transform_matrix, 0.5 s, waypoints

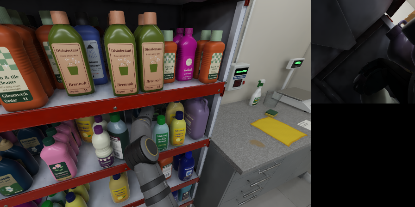R 602 -380 1258, 71 -71 3, -71 -71 4, 25, tips 13 20 105, 20 57 105, 5 57 105. Base. Head -31 29. Camera 19 111 1584, 75 -45 -49, -52 -86 0
matrix: 0.001 -0.708 0.706 0.602 0.050 -0.705 -0.707 -0.380 0.999 0.036 0.035 1.258; gripper: 0.025; thumb: 0.013 0.020 0.105; index: 0.020 0.057 0.105; middle: 0.005 0.057 0.105
base: 0.000 0.000 0.000
head: -0.543 0.513

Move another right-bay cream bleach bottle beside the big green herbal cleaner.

matrix: -0.019 -0.407 0.913 0.532 0.048 -0.913 -0.405 -0.201 0.999 0.036 0.037 1.286; gripper: 0.010; thumb: 0.017 0.038 0.099; index: 0.019 0.049 0.103; middle: 0.004 0.048 0.102
head: -0.541 0.513
